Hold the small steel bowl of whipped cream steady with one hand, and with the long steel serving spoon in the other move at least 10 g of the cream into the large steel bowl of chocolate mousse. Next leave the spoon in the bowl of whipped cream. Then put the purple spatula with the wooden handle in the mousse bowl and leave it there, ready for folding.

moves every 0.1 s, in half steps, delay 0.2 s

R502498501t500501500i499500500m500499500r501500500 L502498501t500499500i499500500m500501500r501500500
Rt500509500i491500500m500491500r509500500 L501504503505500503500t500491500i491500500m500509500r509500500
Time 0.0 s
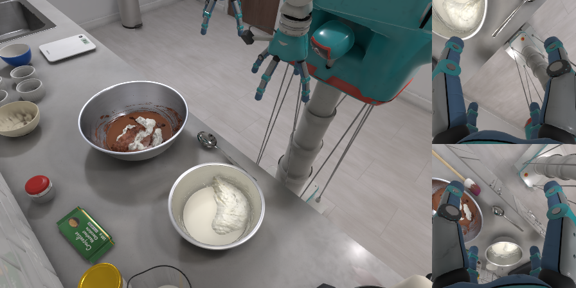C548 R512590451500600500570500428126t500427623i572500623m500572623r428500623e486549518 L544593387500600500430500572126t500573623i573500623m500427623r427500623e608539353

Rt500512500i488500500m500488500r512500500 L499512506513498504500t500488500i488500500m500512500r512500500
Rt500511500i489500500m500489500r511500500 L499522511521498508500t500489500i489500500m500511500r511500500
Rt500508499i490500499m500490499r510500499 L497530514528496511500t500492500i489500500m500511500r511500500
Rt500506500i490500500m500490500r510500500 L497532514532494511500t500494500i489500500m500511500r511500500
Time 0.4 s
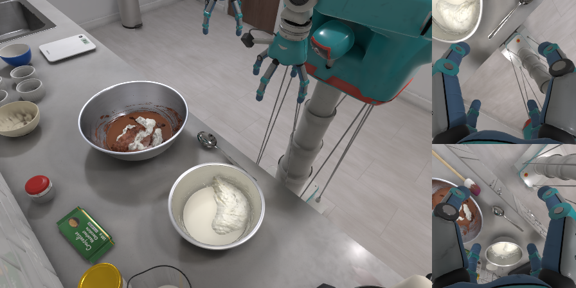C548 R512590451501600500570500428112t500437624i562500624m500562624r438500624e486549518 L544595388498600507430494571112t500563623i563500624m500437624r437500624e609541351

Rt500505500i489500500m500489500r511500500 L497530514532494511500t500495500i489500500m500511500r511500500
R502498501t500505500i488500500m500488500r512500500 L497528514531492513500t500495500i489500500m500511500r511500500
R503502499499498502500t500507500i489500500m500489500r511500500 L497524514531490513500t500494500i489500500m500511500r511500500
R503512495501494503500t500508500i489500500m500489500r511500500 L499522511531490513500t500492500i489500500m500511500r511500500
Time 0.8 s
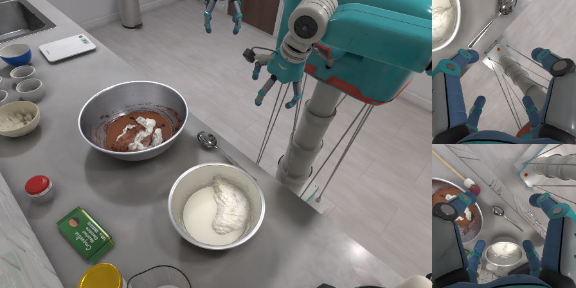C548 R512590451501600500570500428092t500445623i551500623m500551623r449500623e486549518 L542603392488595530429471564092t500555624i550500623m500450623r450500623e613551344

R502524487501488503500t500508500i488500500m500488500r512500500 L498518508530488515500t500491500i488500500m500512500r512500500
R501534480500484504500t500508500i488500500m500488500r512500500 L498518508530486515500t500491500i488500500m500512500r512500500
R502542479499482506500t500509500i494500500m500494500r506500500 L497516505529484514500t500491500i487500500m500513500r513500500
R502544479501482507500t500512500i494500500m500494500r506500500 L500512500528482511500t500488500i487500500m500513500r513500500
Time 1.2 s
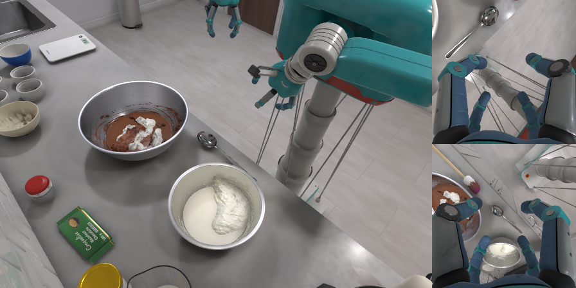C548 R512594449499600500574501433070t500454623i537500624m500537624r463500624e485550516 L541607395475583549428450548070t500545624i537500624m500463624r463500624e620562338

R503542477501482507500t500512500 L499510497528480511500t500488500i494500500m500506500r506500500
R503542477499480506500t500509498i483500495m500483495r517500495 L500510496527480513500t500487499i494500499m500506499r506500499
R503544477499480506500t500503500i499500500m500499500r501500500 L500510491525478512500t500492499i497500499m500503499r503500499
R503542479501482507500t500501500 L500508487523478511500t500490496i482500493m500518493r518500493
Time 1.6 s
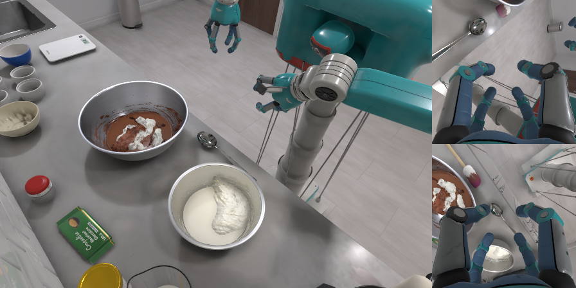C548 R512604444494600500583505444049t500468623i530500623m500530623r470500623e484555510 L540610395459568561428435525044t500532624i526500624m500474624r474500624e628572334

R503542479499482506500 L503508486522476511500t500497500i498500500m500502500r502500500
R503542477499480506500 L503508479522474511500t500497501
R503542477501480507500 L504508478520474510500t500500501i504500502m500496502r496500502
R503544477501482507500 L506510474518474509500t500490496i486500493m500514493r514500493
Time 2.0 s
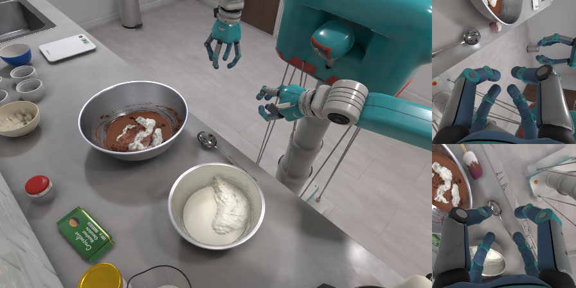C548 R512614438489599498590509457046t500470623i529500623m500529623r471500623e483561504 L540612391443553563432426500026t500523622i517500621m500483621r483500621e637580331

R503544477499482506500 L506512470518472509500t500499501i502500501m500498501r498500501
R502542479499480506500 L510514467517470506500e537494494
R502542479499480506500 L513514464515468505500t500504502
R503536481499484506500e501518476 L511512474513474506500i504500501m500496501r496500501e510444494
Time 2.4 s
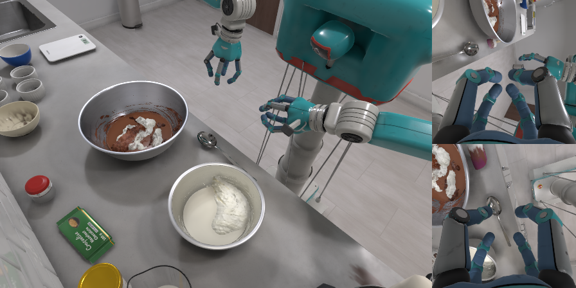C548 R513624433485599497595514471046t500470623i530500623m500530623r470500623e483567497 L540615385427540555440424475021t500519622i515500621m500485621r485500621e646585330

R504526482500488504500e503510477 L511508478511480505500e487410496
R503520484501490503500 L512506475510480503500e481412502
R505520485501490503500 L513508469508478502500e489440504
R512520475498490504500 L519516462508474502500
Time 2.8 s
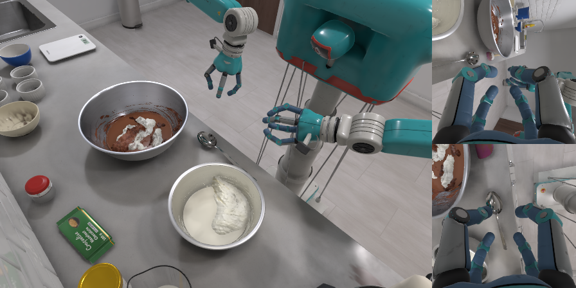C548 R513632428481598495597518482046t500470623i530500623m500530623r470500623e483571492 L543618378416532544449425458029t500521623i521500623m500479623r479500623e649572328

R519520465498490504500 L524520456508470502500
R524518461500490504500 L530524452509466500500
R525516459500490504500 L535526451507464499500
R525518459500490504500 L540528451506464496500e519496498
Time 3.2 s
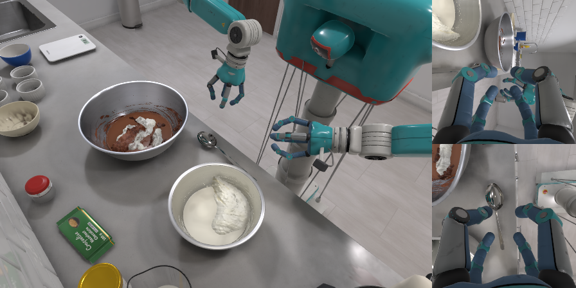C548 R516637422479598493597520489046t500470623i530500623m500530623r470500623e485575486 L547622369408529527461428443030t500521623i521500623m500479623r479500623e649564329

R526518457501490503500 L544528452506466496500e518504500
R526516457499490502500 L545528453504466496500e521506499
R525516459498490504500 L549530455504466493500e521508499
R525516459500490504500 L554530458504466493500e525512499
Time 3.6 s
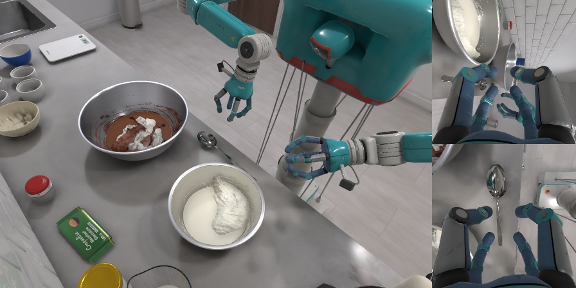C548 R521642412477597492597522497046t500470623i530500623m500530623r470500623e489578474 L556629357405530503476432431030t500521623i521500623m500479623r479500623e654564328

R524516461500492504500 L558530459502466492500e522512500
R521514466499492502500 L551526465501472494500e521508499
R515510474499494502500 L537518474500478496500
R508506488 L520510486502488496500
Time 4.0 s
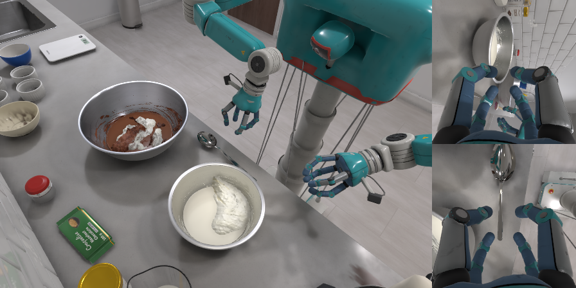C548 R527646403475596491597525504046t500470623i530500623m500530623r470500623e494581465 L568636347409536479491434425030t500521623i521500623m500479623r479500623e659566328

R504500497 L508500497501496498500
hold
hold
L499496502
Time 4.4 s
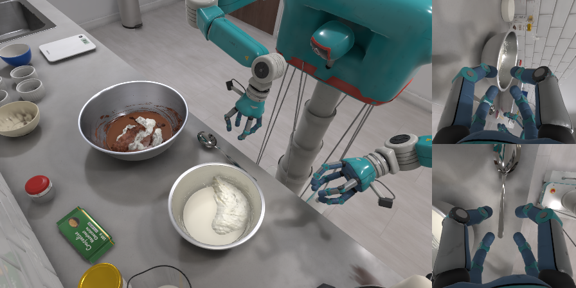C548 R528647400475596490596526506046t500470623i530500623m500530623r470500623e497582462 L572638344412538472496435424030t500521623i521500623m500479623r479500623e661567328

hold
R501494503 L499494502
hold
hold
hold
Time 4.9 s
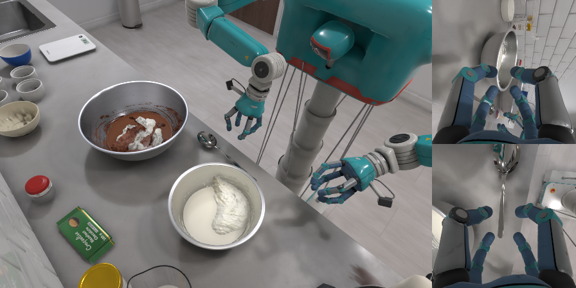C548 R528647401475596490596526506046t500470623i530500623m500530623r470500623e496582462 L571638344412538473495435424030t500521623i521500623m500479623r479500623e661566328

R494514504501500498500 L502496501
R484534505504502496500
R476552508508504493500
R472562506508506493500
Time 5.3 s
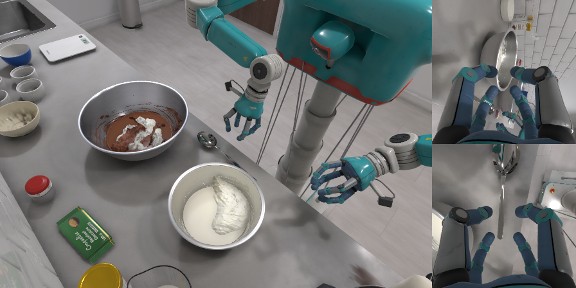C548 R527650401476597491597525505046t500470623i530500623m500530623r470500623e496583462 L571638344412538473495435424030t500521623i521500623m500479623r479500623e661566328

R471562499509508491500
R474556494510508489500
R480548490511506487500
R485542490511506487500
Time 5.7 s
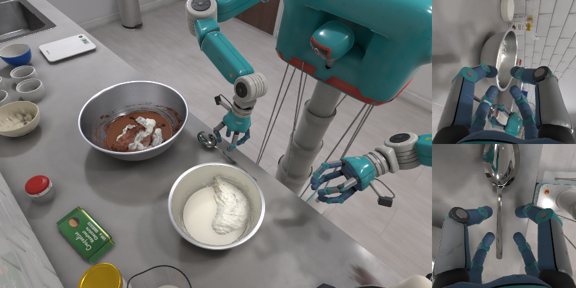C548 R522662402481598498598519503046t500470623i530500623m500530623r470500623e497590464 L571638344412538473495435424030t500521623i521500623m500479623r479500623e661566328

R491532491509504491500
R496520496508502493500
R500508500
R502500501
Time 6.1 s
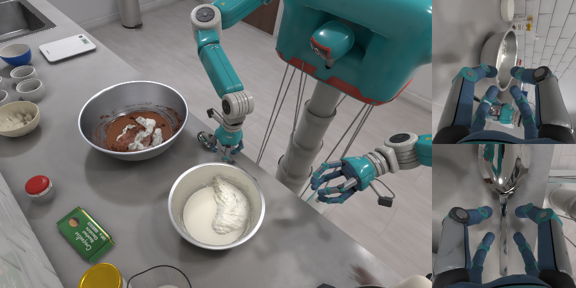C548 R518672399490599507600510500046t500470623i530500623m500530623r470500623e500596461 L571638344412538473495435424030t500521623i521500623m500479623r479500623e661566328

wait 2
R500498500
R500504500
R502508501
R501508503
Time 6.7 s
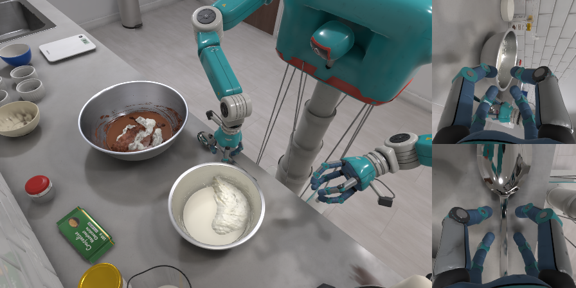C548 R518673399491599509600509499046t500470623i530500623m500530623r470500623e501597461 L571638344412538473495435424030t500521623i521500623m500479623r479500623e661566328

R501506503
R502508501
R502496501
R501496503r499500500
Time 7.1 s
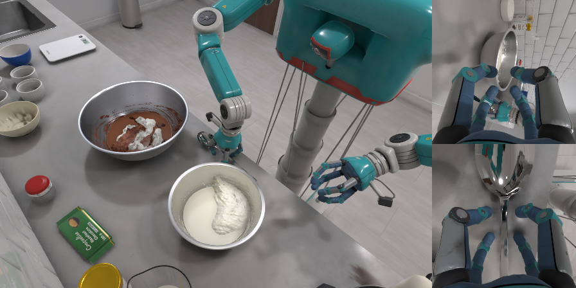C548 R518675399491599509600509499046t500470623i530500623m500529623r471500623e502598461 L571638344412538473495435425030t500521623i521500623m500479623r479500623e661566328

hold
hold
hold
hold
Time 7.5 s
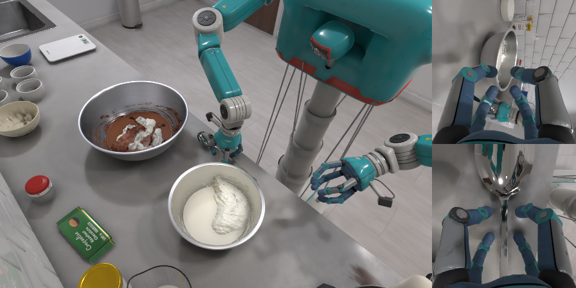C548 R518675399492599509600508499046t500470623i530500623m500530623r470500623e502598461 L571638344412538473495435424030t500521623i521500623m500479623r479500623e661566328

R500498500500490500500
R502498501500480500500
R501498503500472500500
R503498504500466500500
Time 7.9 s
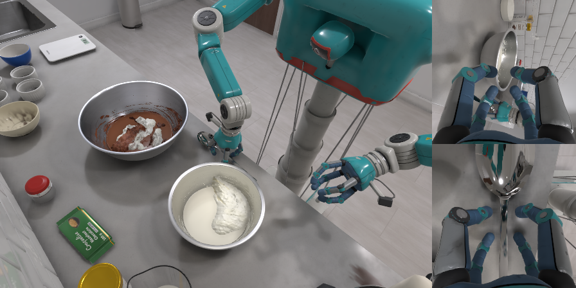C548 R518675399491599508600508502046t500470623i530500623m500530623r470500623e502598461 L571638344412538473495435424030t500521623i521500623m500479623r479500623e661566328

R503498504500464500500
R503498504500462500500m500501500
R503496504500462500500
R503496504500464500500
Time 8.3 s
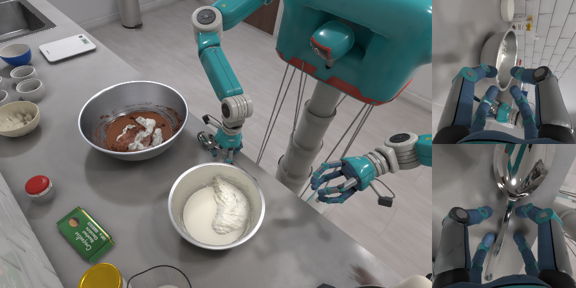C548 R518675399490599506597508523046t500470623i530500623m500529623r470500623e501597461 L571638344412538473495435425030t500521623i521500623m500479623r479500623e661566328

R502498501500464500500
R502498501499462502500
R503496504499462502500
R503496504500464500500
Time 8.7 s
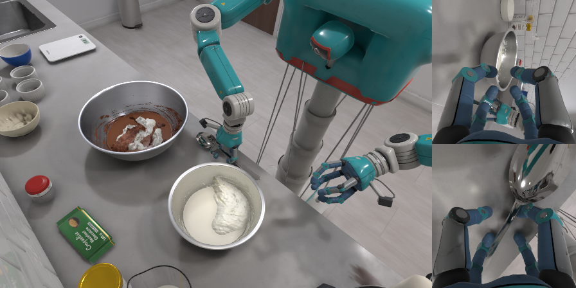C548 R518675400489599503585508552047t500470623i530500623m500530623r470500623e500596462 L571638344412538473495435425030t500521623i521500623m500479623r479500623e661566328

R501498503500464500500
R503498504500464500500
R503496504500464500500
R502496501500462500500
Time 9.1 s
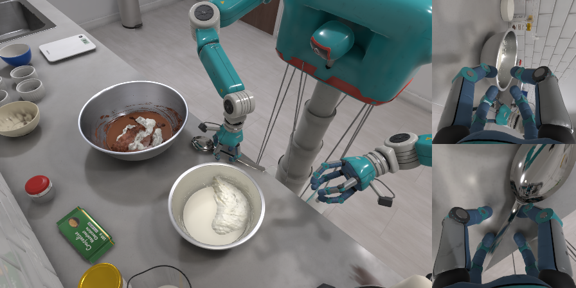C548 R519675400488599499567509574047t500470623i530500623m500530623r470500623e499595463 L571638344412538473495435425030t500521623i521500623m500479623r479500623e661566328

R502498501500464500500
R503498504500468500500e496488500
R503498504500478500500
R501496503500490500500m500499500
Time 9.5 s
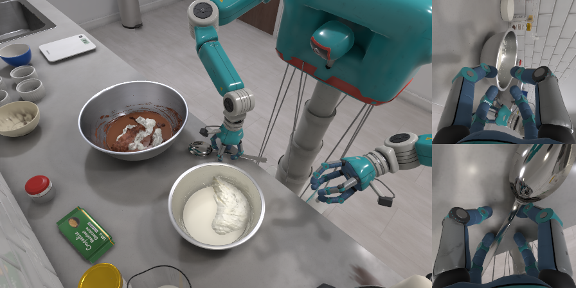C548 R519675400488599496543509590047t500470623i530500623m500530623r470500623e498593464 L571638344412538473495435424030t500521623i521500623m500479623r479500623e661566328

R502496501500506500500
R502496501500522500500
R502498501500532500500
R502498501500534500500
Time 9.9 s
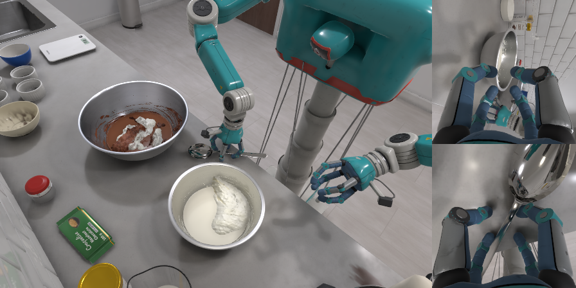C548 R519675400489599495536509593046t500470623i530500623m500529623r470500623e497592464 L571638344412538473495435424030t500521623i521500623m500479623r479500623e661566328

R502496501500530500500m500501500
R502496501500524500500
hold
R500498500500504500500
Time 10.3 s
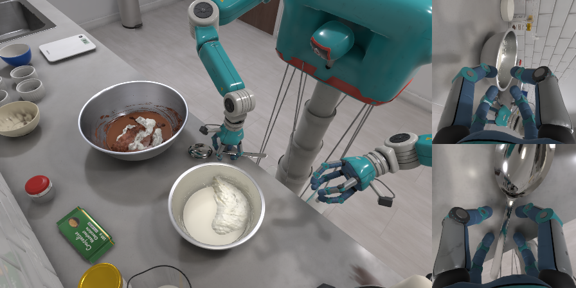C548 R519675400488599498557509582046t500470623i530500623m500529623r470500623e498593463 L571638344412538473495435425030t500521623i521500623m500479623r479500623e661566328

hold
R502498501
hold
R504492502500504500500
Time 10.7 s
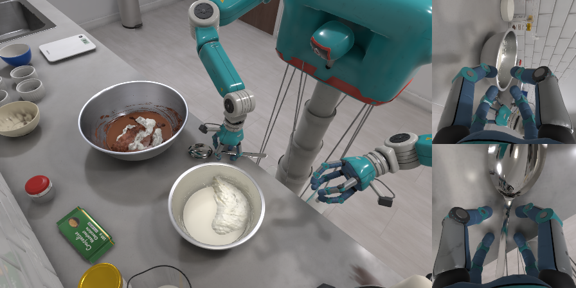C548 R519675400488599499562508578047t500470623i530500623m500530623r470500623e498594463 L571638344412538473495435425030t500521623i521500623m500479623r479500623e661566328

R505484503499508502500
R507478504496508500500
R513476504489504499500
R521480503479500498500
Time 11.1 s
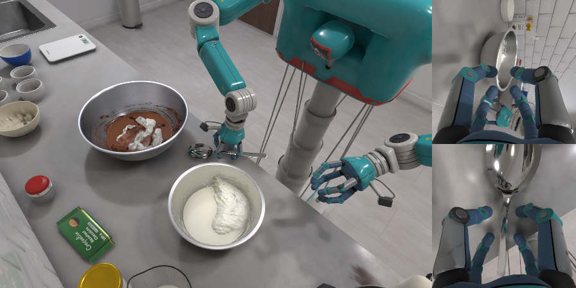C548 R520673401488599499564509576047t500470623i530500623m500530623r470500623e498593463 L571638344412538473495435424030t500521623i521500623m500479623r479500623e661566328

R527486504471500499500
R533492505468498498500
R537496507464496496500
R537500511464498496500
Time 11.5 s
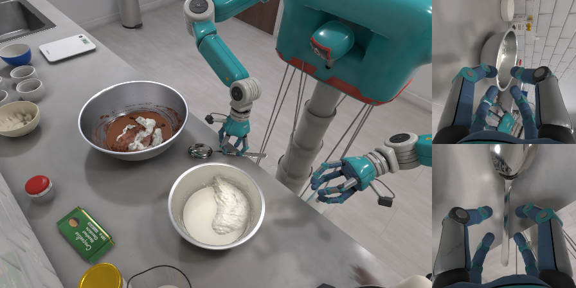C548 R525669401489598482565521573047t500470623i530500623m500530623r470500623e495592468 L571638344412538473495435424030t500521623i521500623m500479623r479500623e661566328

R539506515463498498500
R543510517463498498500
R545512518463498498500
R545512518463498498500
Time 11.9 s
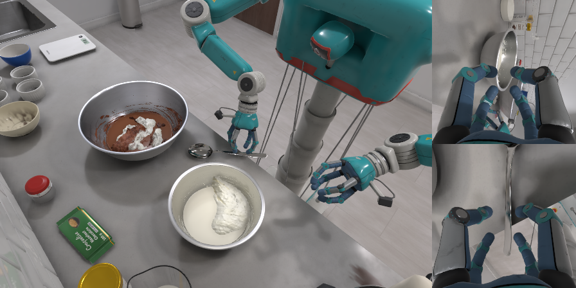C548 R533670403492589455565538566047t500470623i530500623m500530623r470500623e492598478 L571638344412538473495435424030t500521623i521500623m500479623r479500623e661566328

R543512517463498498500
R540510513466496497500
R534512508470496498500
R523514498479498498500
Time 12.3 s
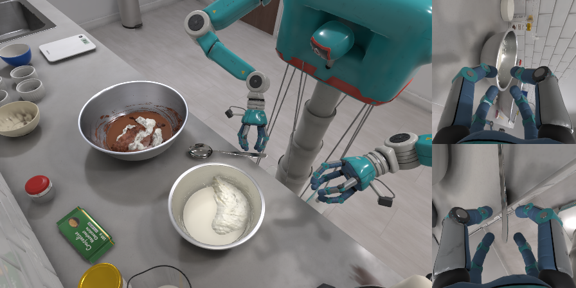C548 R542673406495576435565551556047t500470623i530500623m500530623r470500623e494612489 L571638344412538473495435424030t500521623i521500623m500479623r479500623e661566328

R514514489487500498500
R505514485
R500510487
R499504493
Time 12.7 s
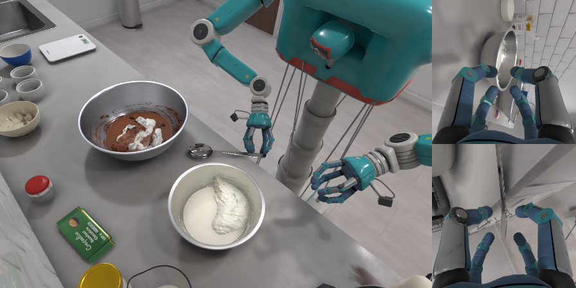C548 R547676405498564423566559547047t500470623i530500623m500530623r470500623e499621496 L571638344412538473495435425030t500521623i521500623m500479623r479500623e661566328

R501500498
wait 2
R501498498
R500500496t500504500i495500500m500496500r504500500
Rt500505500i494500500m500495500r505500500
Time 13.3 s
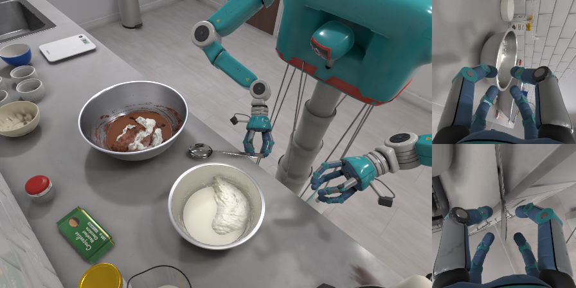C548 R547677403498564423566559547047t500470623i530500623m500530623r470500623e500622495 L571638344412538473495435425030t500521623i521500623m500479623r479500623e661566328

Ri494500500m500495500
Rt500505500i494500500m500495500r505500500
Rt500505500i494500500m500495500r505500500
Rt500505500i494500500m500495500r505500500
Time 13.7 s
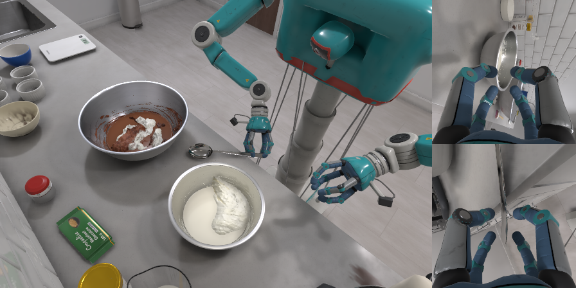C548 R547678402498564423566559547038t500474623i525500624m500526623r474500623e500622494 L571638344412538473495435424030t500521623i521500623m500479623r479500623e661566328

Rt500505500i494500499m500495500r505500500
Rt500505500i494500499m500495500r505500500
Rt500505500i494500500m500495500r505500500
Rt500505500i495500500m500495500r505500500
